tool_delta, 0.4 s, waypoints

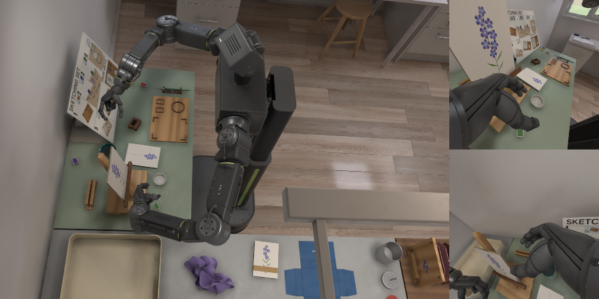R -233 1354 790, 23 51 -83, -96 25 -11, 45, tips 12 10 105, 20 68 105, 5 68 106, -8 34 55, -18 33 50. L -72 1543 567, 57 69 45, 74 -19 -64, 54, tips 13 -6 105, 20 -72 105, 5 -73 105, -9 -34 55, -18 -33 50. Base. Camera 1712, 13 89 44, 99 -14 0

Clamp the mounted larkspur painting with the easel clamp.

R483469414512496492499t500500500i500500500l501500500 L576450568492506516500t500500500i500500500m500500500r500500500l500500500 B500500500
